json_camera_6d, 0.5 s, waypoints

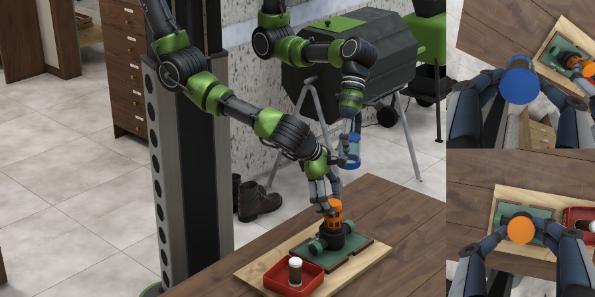R 271 141 1726, 35 90 24, -51 40 -76, 35, tips 0 -26 145, 12 26 147, -12 26 146. L 334 -16 1837, 4 90 44, -38 42 -82, 48, tips 0 33 145, 12 -33 146, -12 -32 146. Base. Camera 1844, -4 -90 -44
{"right": {"position": [0.271, 0.141, 1.726], "rotation": [0.785, -0.149, -0.602, -0.509, 0.399, -0.763], "gripper": 0.035, "thumb": [0.000, -0.026, 0.145], "index": [0.012, 0.026, 0.147], "middle": [-0.012, 0.026, 0.146]}, "left": {"position": [0.334, -0.016, 1.837], "rotation": [0.925, 0.134, -0.356, -0.379, 0.424, -0.823], "gripper": 0.048, "thumb": [0.000, 0.033, 0.145], "index": [0.012, -0.033, 0.146], "middle": [-0.012, -0.032, 0.146]}, "base": [0.000, 0.000, 0.000]}

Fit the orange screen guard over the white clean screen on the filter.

{"right": {"position": [0.271, 0.144, 1.728], "rotation": [0.785, -0.149, -0.602, -0.509, 0.399, -0.763], "gripper": 0.021, "thumb": [0.000, -0.018, 0.143], "index": [0.012, 0.018, 0.145], "middle": [-0.012, 0.017, 0.144]}, "left": {"position": [0.334, -0.016, 1.837], "rotation": [0.925, 0.134, -0.357, -0.379, 0.424, -0.823], "gripper": 0.033, "thumb": [0.000, 0.000, 0.133], "index": [0.012, -0.004, 0.136], "middle": [-0.012, -0.004, 0.138]}, "base": [0.000, 0.000, 0.000]}
